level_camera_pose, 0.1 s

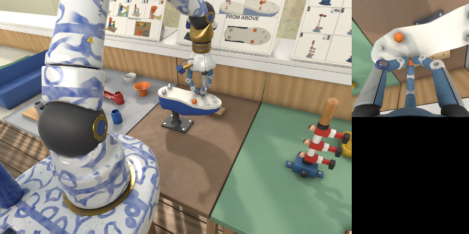R 60 424 686, 0 100 0, -17 0 99, 11, tips 0 -13 146, 11 7 146, -12 7 146. Base. Camera 589, -4 61 79, 100 7 0
R515606422500600500483500599011t500500500i500500500m500500500 B500500500

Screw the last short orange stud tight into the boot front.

R515606422499600500530501595000t500514493i483490489m517490489
